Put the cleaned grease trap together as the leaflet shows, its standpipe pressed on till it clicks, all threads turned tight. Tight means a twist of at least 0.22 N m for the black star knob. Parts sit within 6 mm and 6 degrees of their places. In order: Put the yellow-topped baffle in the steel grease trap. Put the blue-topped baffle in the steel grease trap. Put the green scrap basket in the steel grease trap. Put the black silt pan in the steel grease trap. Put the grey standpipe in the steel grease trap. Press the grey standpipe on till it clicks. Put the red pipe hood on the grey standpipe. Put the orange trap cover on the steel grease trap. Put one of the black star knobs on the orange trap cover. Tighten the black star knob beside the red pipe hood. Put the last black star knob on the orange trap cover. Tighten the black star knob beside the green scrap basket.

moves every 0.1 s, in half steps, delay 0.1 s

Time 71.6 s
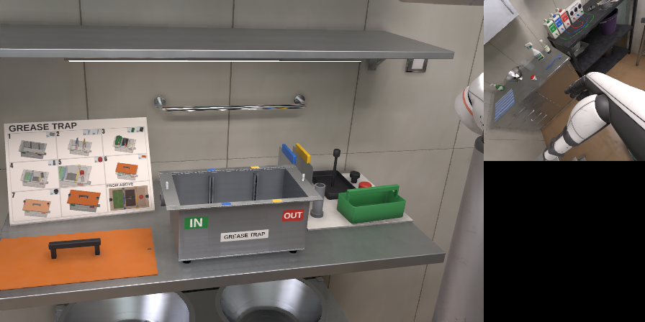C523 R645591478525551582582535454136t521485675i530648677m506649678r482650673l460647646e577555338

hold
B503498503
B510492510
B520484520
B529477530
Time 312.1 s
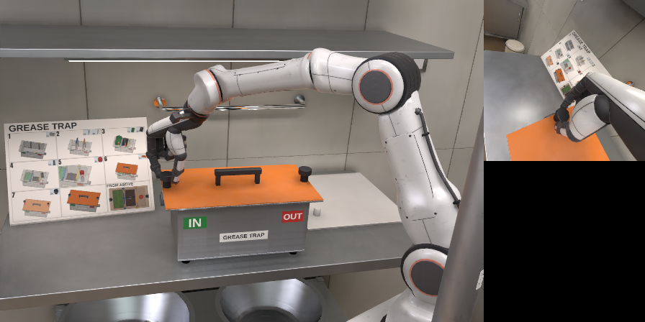C523 R457637547500600499420500561017t519539677i522592678m509563598r486559588l469557579e567551470

Rt502496499i500505500
Rt497497500i504503500
Rt488500500i512500500
Rt480506500i518494500
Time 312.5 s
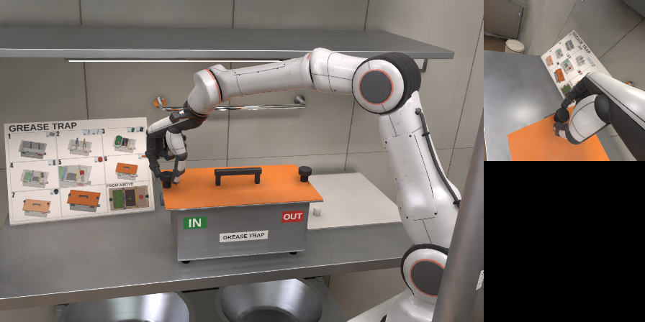C523 R457637547500600499420501561023t517535677i527597678m509563598r486559588l469557579e567551470

Rt480511500i518490500
Rt489511500i511490500
Rt500511500i501489499
Rt508512499i495488497
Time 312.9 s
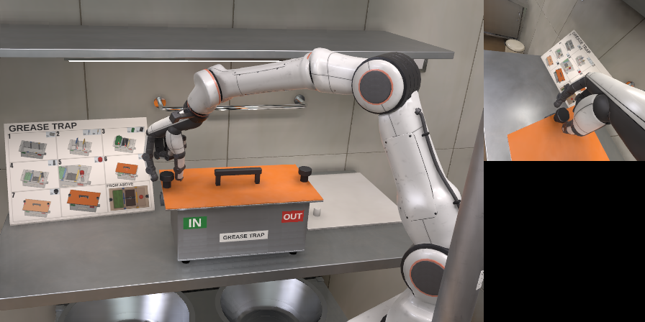C523 R457637547500600499420501561008t498546677i544587678m509563598r486559588l469557579e567551470

Rt509511499i493489497
Rt510507500i494494498
Rt511506500
Rt512506499i493495498
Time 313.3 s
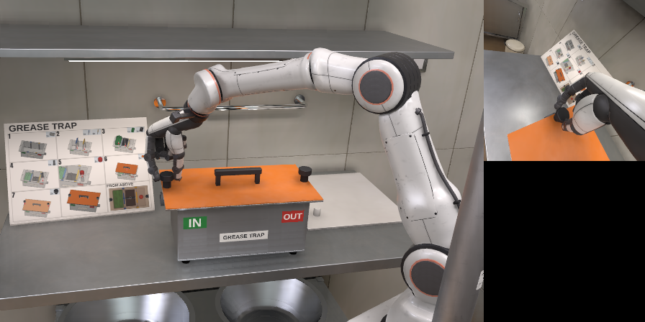C523 R457637547500600499420501561005t502547677i540584678m509563598r486559588l469557579e567551470

Rt513506498i492495497
Rt515506498i491495497
Rt515508498i491494497
Rt515509497i492493497
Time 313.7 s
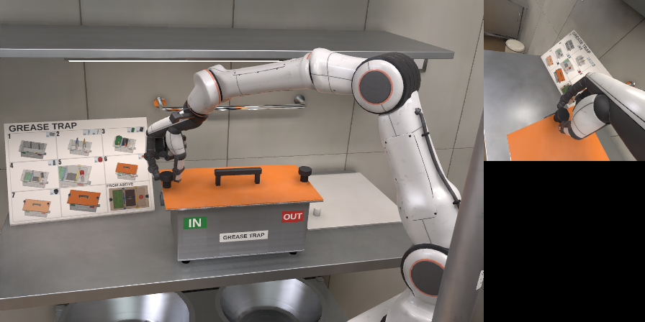C523 R457637547500600499420501560013t510542677i532589678m509563598r486559588l469557579e567551470

Rt513511497i492491497
Rt511512497
Rt504498500i496502500
Rt502496499i499505500
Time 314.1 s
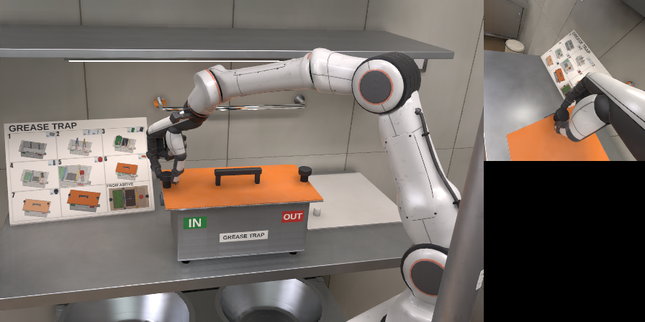C523 R457637547500600499420501561017t520539677i522593678m509563598r486559588l469557579e567551470

Rt499496499i502504500
R503498499t492499500i509501500
Rt483504500i516496500
Rt479509500i519491500
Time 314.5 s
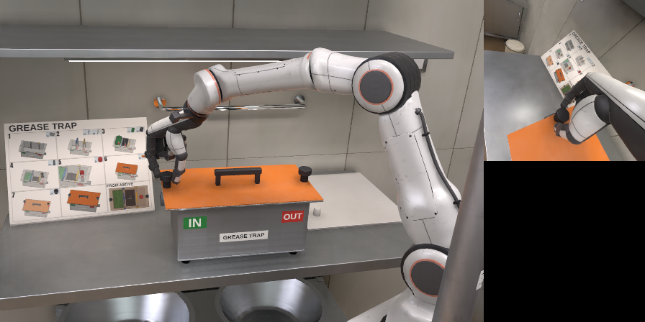C523 R457637547500600499420501561023t516536677i527596678m509563598r486559588l469557579e567551470

Rt485511500i514490500
Rt495511500i505490499
Rt505512500i497489498
Rt509512499i493489497
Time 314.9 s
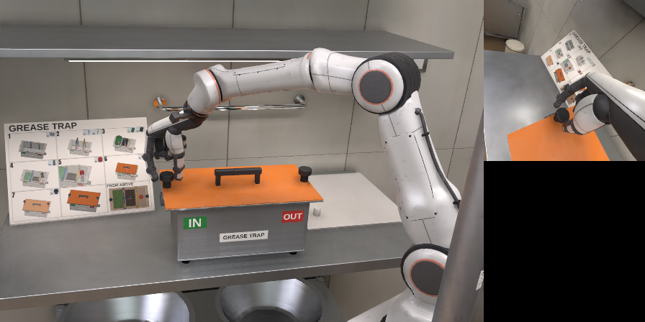C523 R457637547500600499420501561005t499547677i544584678m509563598r486559588l469557579e567551470

Rt510507500i494493498
Rt511506499
Rt512505499i494495498
Rt513506498i493495497
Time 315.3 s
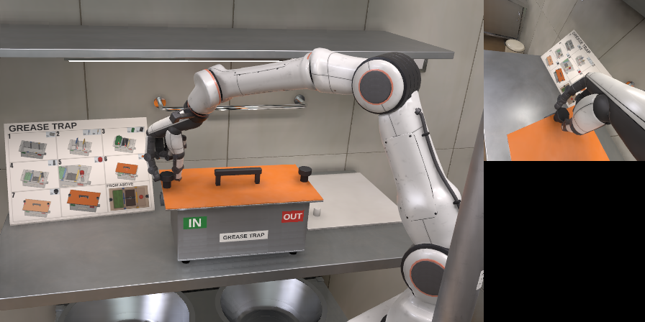C523 R457637547500600499420501561006t503546677i540584678m509563598r486559588l469557579e567551470

Rt514506498i491495497
Rt515507498i491495497
Rt515509497i491493497
Rt514510497i492492497
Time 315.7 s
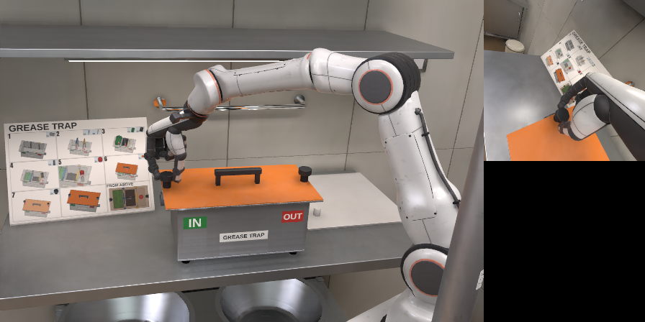C523 R457637547500600499420501561015t513540677i529591678m509563598r486559588l469557579e567551470

Rt512511497i494490497
Rt506500500i496502500
Rt503497500i498504500
Rt501496500i500505500
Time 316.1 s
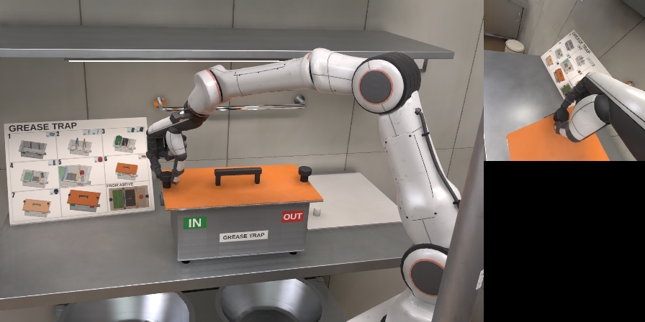C523 R457637547500600499420500561019t520538677i522594678m509563598r486559588l469557579e567551470

Rt495497500i505502500
Rt486502500i513498500
Rt480508500i518493500
Rt481511500i517490500
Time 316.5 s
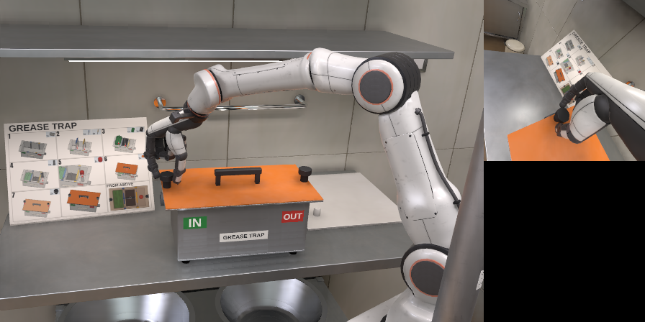C523 R457637547500600499420501561021t512537677i532595678m509563598r486559588l469557579e567551470

Rt491511499i509490499
Rt502511499i500490499
Rt509512499i494488498
Rt511508500i494491498
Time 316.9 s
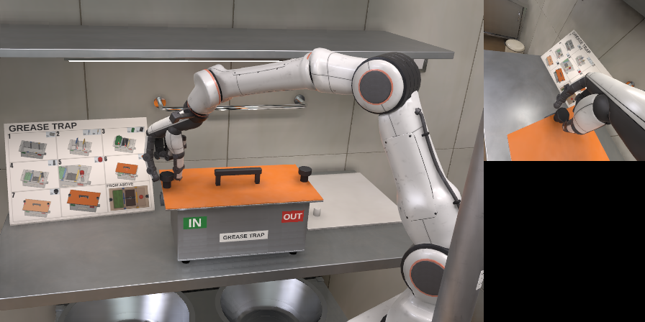C523 R457637547500600499420501561003t499548676i543583678m509563598r486559588l469557579e567551470

Rt510506500i494494498
Rt511506500
Rt512506499i493495497
Rt514506498i492495497
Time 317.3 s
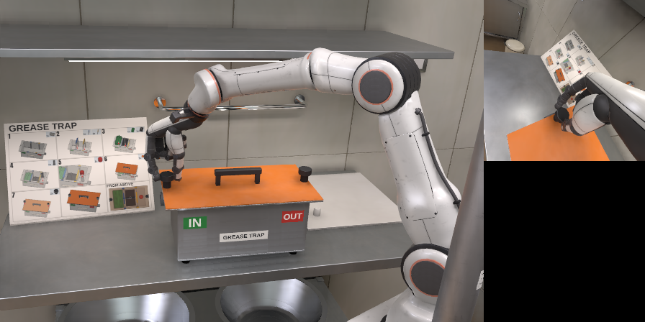C523 R457637547500600499420501561006t503546677i539584678m509563598r486559588l469557579e567551470

Rt515506498i490495497
Rt515507497i490494497
Rt514509497i491492497
Rt513511497i494491497
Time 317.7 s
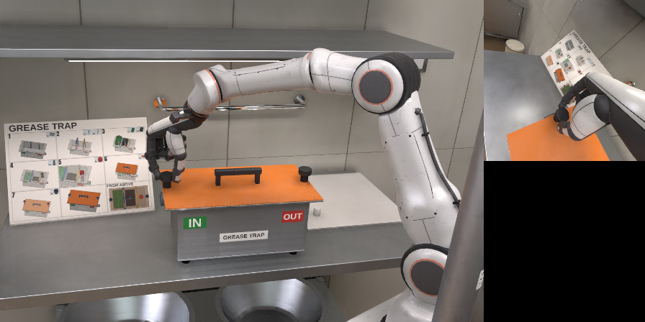C523 R457637547500600499420501560016t514540677i527591678m509563598r486559588l469557579e567551470

Rt507500500i495501500
Rt505498500i498503500
Rt502496500i499505500
Rt498497500i503503500
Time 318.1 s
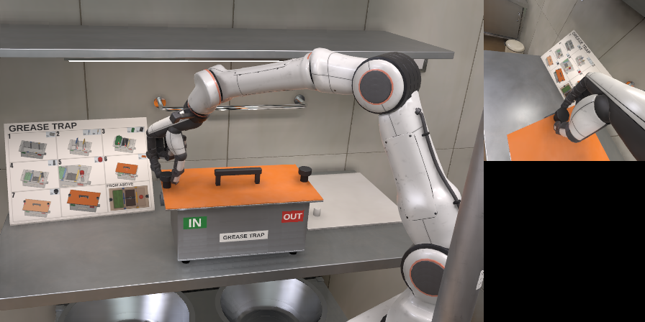C523 R457637547500600499420501561020t521538677i522595678m509563598r486559588l469557579e567551470

Rt490500500i510500500
Rt482505500i517495500
Rt480510500i519491500
Rt486511499i512490499
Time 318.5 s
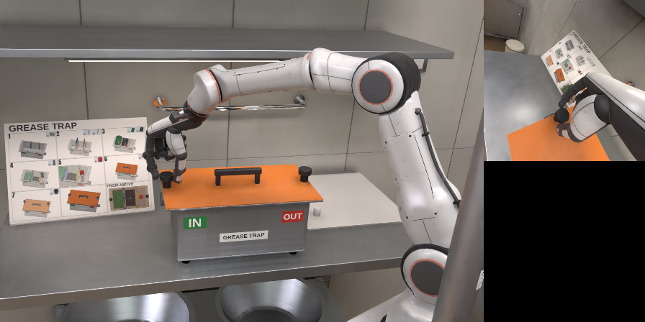C523 R457637547500600499420501561019t508538677i536594678m509563598r486559588l469557579e567551470

Rt497511499i503490499
Rt506511499i495489498
Rt510511499i493488497
Rt511507500i495493498
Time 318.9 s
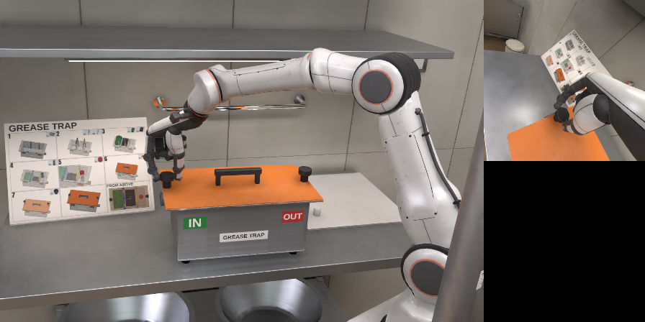C523 R457637547500600499420501561003t500548676i542583678m509563598r486559588l469557579e567551470

Rt511506500i495494498
Rt512505500i493495498
Rt513506499i492495498
Rt514506498i491495497
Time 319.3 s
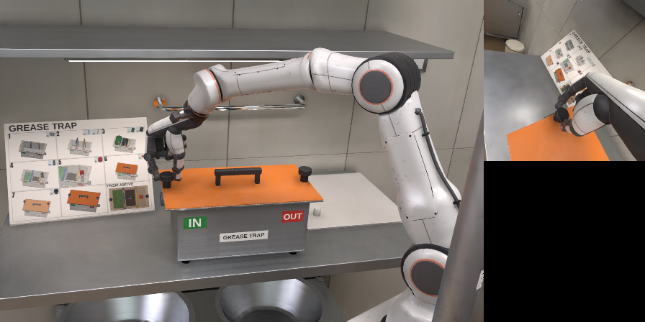C523 R457637547500600499420501561009t505545677i537586678m509563598r486559588l469557579e567551470

Rt515507497i491494497
Rt515509497i491493497
Rt514510497i492491497
Rt512512497
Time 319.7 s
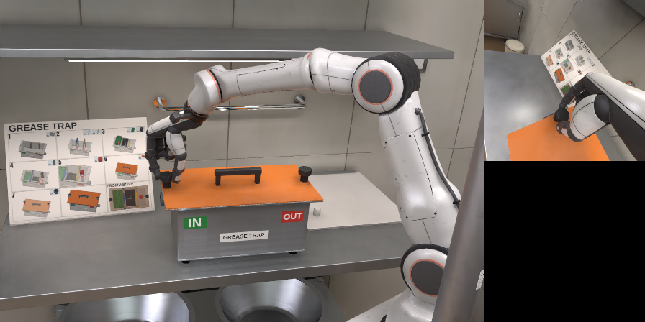C523 R457637547500600499420500560017t516539677i525592678m509563598r486559588l469557579e567551470

Rt505499500i496502500
Rt503496500i499505500
R502498497t500496500i500505500
Rt493498500i507502500
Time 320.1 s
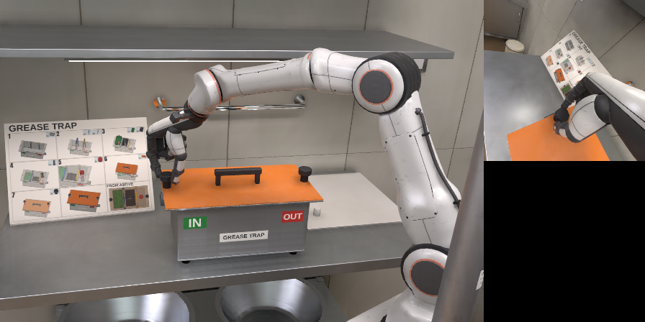C523 R457637547500600499420501561021t521537677i522595678m509563598r486559588l469557579e567551470

Rt485503500i515497500
Rt480509500i520492500
Rt483511500i516490500
Rt493511499i507490499
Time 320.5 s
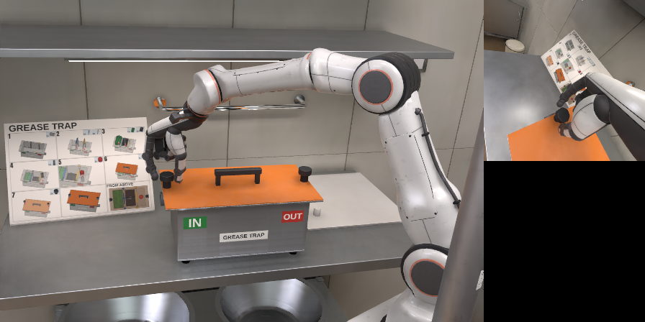C523 R457637547500600499420501561016t503540677i540592679m509563598r486559588l469557579e567551470

Rt503511499i497489498
Rt509512499i493488497
Rt511507500i494492498
Ri495494498
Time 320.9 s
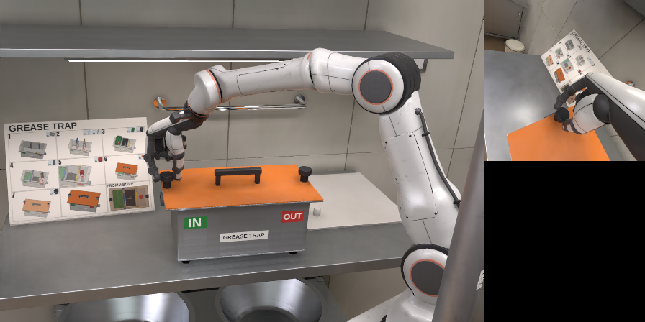C523 R457637547500600499420501561002t501549677i541582678m509563598r486559588l469557579e567551470

Rt511505499i494495498
Rt513506499i493495498
Rt514506498i492495497
Rt515507498i491495497
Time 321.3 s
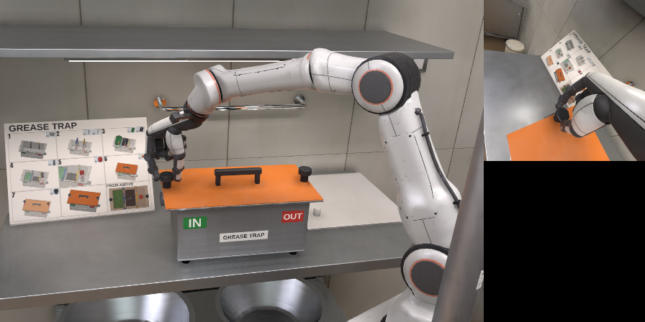C523 R457637547500600499420501561009t505544677i537586678m509563598r486559588l469557579e567551470

Rt515508497i490494497
Rt514510497i491492497
Rt512511497i493491497
Rt506500500i495501500
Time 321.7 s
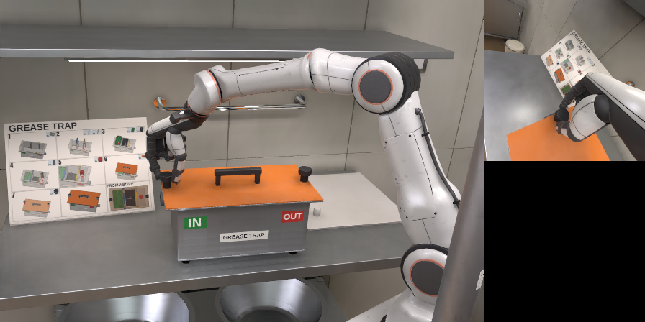C523 R457637547500600499420500561017t516540677i525592678m509563598r486559588l469557579e567551470

Rt504497500i498504500
Rt502496499i500505500
Rt497497500i504503500
Rt488500500i512499500
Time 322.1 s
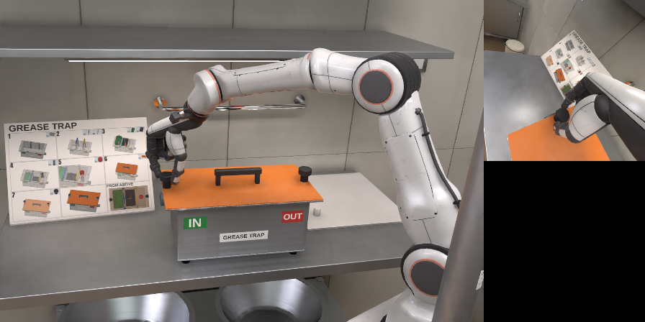C523 R457637547500600499420501561022t521536676i522596678m509563598r486559588l469557579e567551470

Rt481506500i518494500
Rt480511500i518490500
Rt489511500i511490500
Rt499511500i501490499
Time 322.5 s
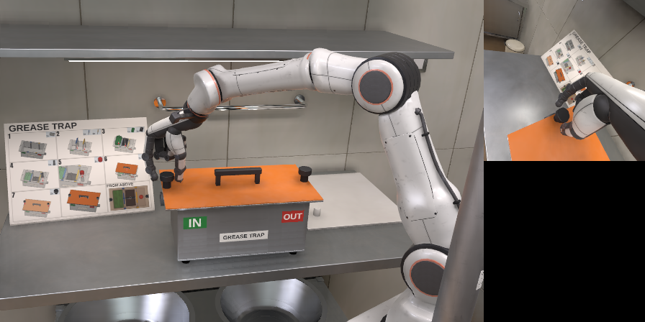C523 R457637547500600499420501561013t500542677i543590678m509563598r486559588l469557579e567551470

Rt508512499i495488498
Rt509511499i493489497
Rt510507500i495494498
Rt511505500i494495498
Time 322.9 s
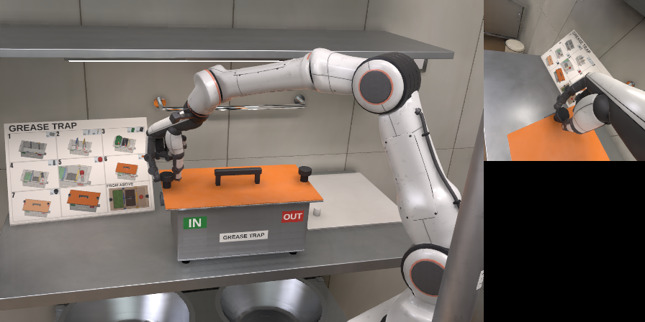C523 R457637547500600499420501561002t501549677i541582678m509563598r486559588l469557579e567551470

Rt512505499i493495497
Rt513505498i492495497
Rt514506498i491495497
Rt515508497i491494497
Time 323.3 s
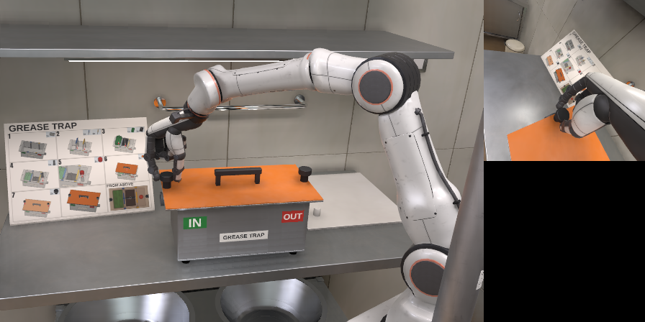C523 R457637547500600499420501561011t506543677i535587678m509563598r486559588l469557579e567551470

Rt515509497i491493497
Rt513511497i493491497
Rt511512497i495490497
Rt504499500i497502500
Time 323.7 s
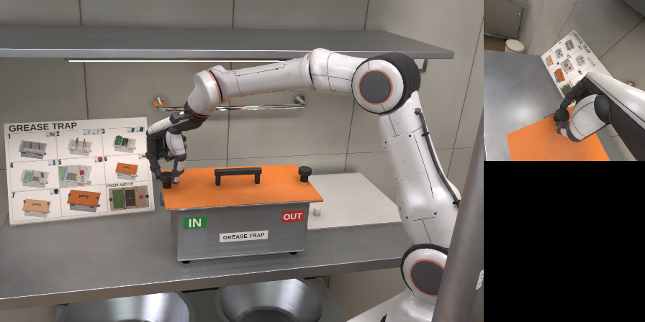C523 R457637547500600499420501561017t518539677i523592678m509563598r486559588l469557579e567551470

Rt502496499i499505500
Rt499496499i502504500
Rt492498500i509501500
Rt483504500i516496500
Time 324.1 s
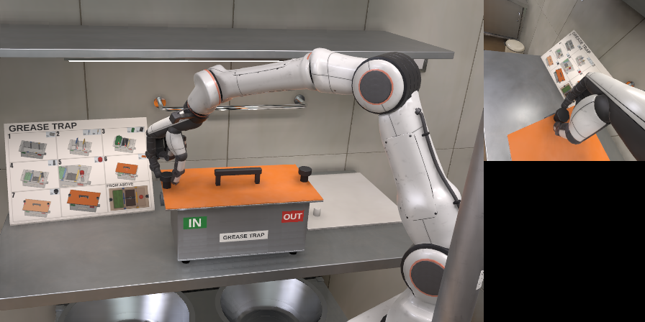C523 R457637547500600499420501561023t520536676i523597678m509563598r486559588l469557579e567551470

Rt480509500i519491500
Rt485511500i514490500
Rt495511500i505490499
Rt505512500i497489498
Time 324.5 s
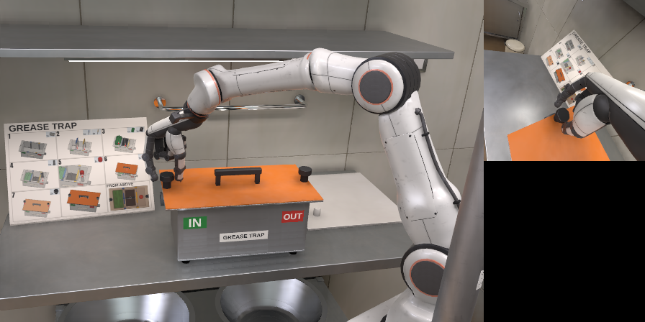C523 R457637547500600499420501561010t499544677i544587678m509563598r486559588l469557579e567551470

Rt509512499i493489497
Rt510508500i494493498
Rt511506499
Rt512506499i494495498
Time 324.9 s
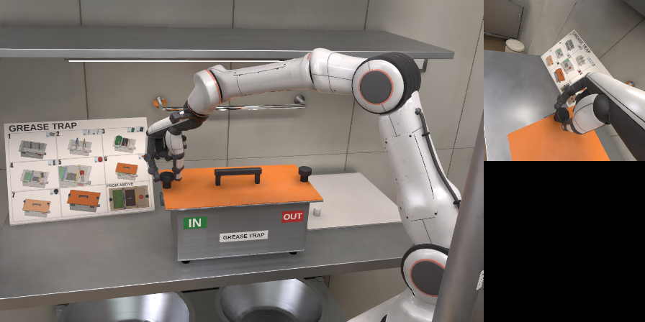C523 R457637547500600499420501561004t501548677i540583678m509563598r486559588l469557579e567551470

Rt513506499i493495498
Rt514506498i491496497
Rt515507498i491495497
Rt515509497i490493497
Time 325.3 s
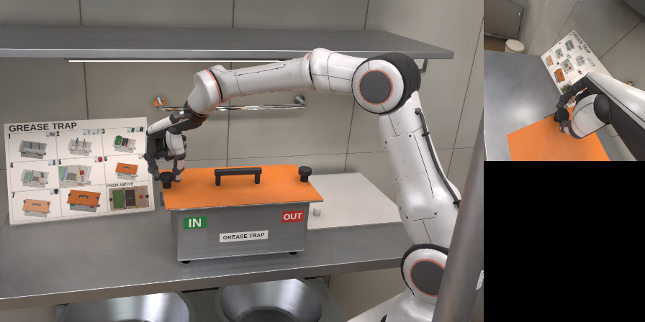C523 R457637547500600499420501561012t508542677i534588678m509563598r486559588l469557579e567551470

Rt514510497i492492497
Rt512511497i494491497
Rt505500499i496502500
Rt503497499i499504500
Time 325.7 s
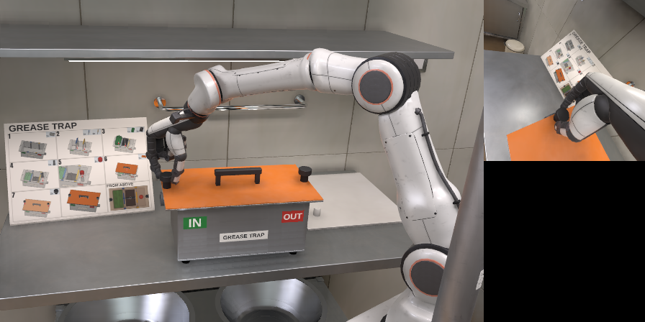C523 R457637547500600499420500561018t520539677i522593678m509563598r486559588l469557579e567551470

Rt501496500i500505500
R503498499t495497500i505502500
Rt486501500i513498500
Rt480507500i519493500
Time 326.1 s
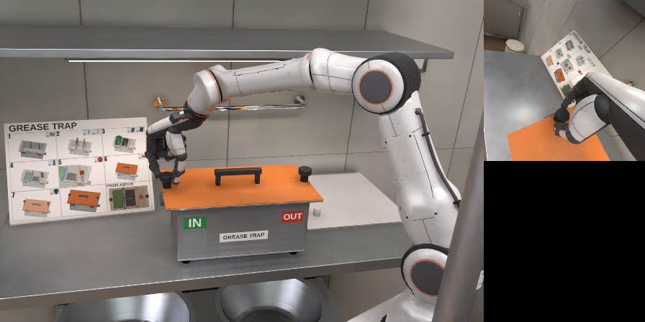C523 R457637547500600499420501561023t518535676i525597678m509563598r486559588l469557579e567551470

Rt481511500i517490500
Rt491511500i509490500
Rt501512500i499489499
Rt509512499i494488497
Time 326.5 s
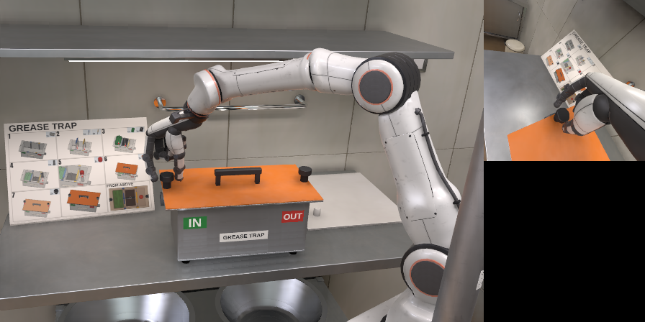C523 R457637547500600499420501561007t498546677i544586678m509563598r486559588l469557579e567551470

Rt511508500i493491498
Ri495494498
Rt511506500i494495498
Rt512506499i493495497
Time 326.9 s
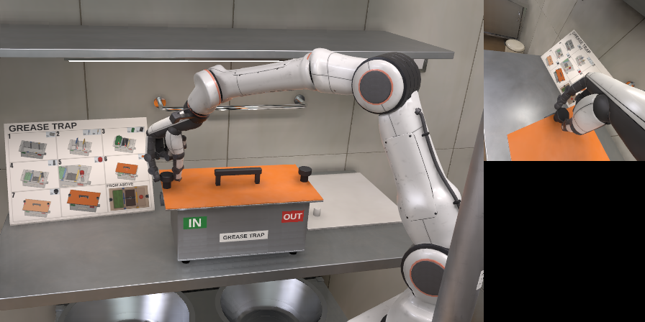C523 R457637547500600499420501561005t502547677i540583678m509563598r486559588l469557579e567551470

Rt514506498i492495497
Rt515506498i491495497
Rt516508497i491494497
Rt515509497i492492497
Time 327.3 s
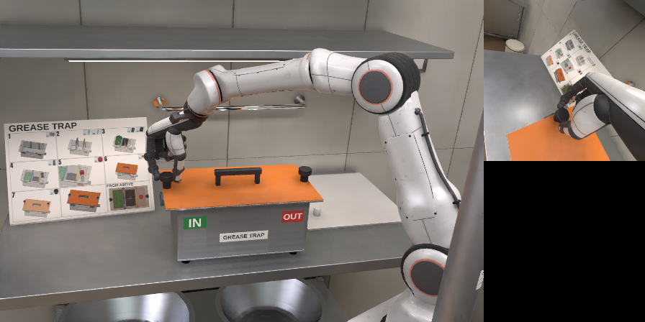C523 R457637547500600499420501561013t510542677i532590678m509563598r486559588l469557579e567551471

Rt513511497i493491497
Rt507500500i495501500
Rt504498500i497503500
Rt502496500i499505500
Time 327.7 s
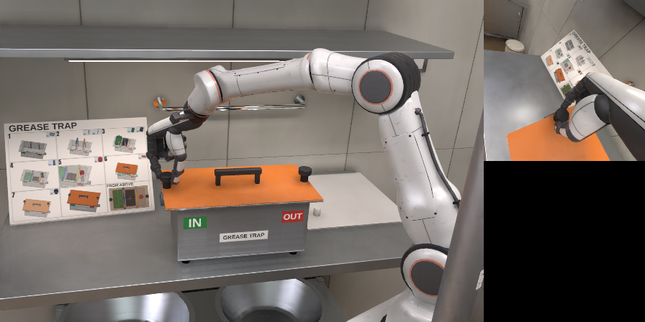C523 R457637547500600499420501561019t521538677i522594678m509563598r486559588l469557579e567551470

Rt498497500i503503500
Rt490500500i510500500
Rt482505500i517495500
Rt480510500i519490500
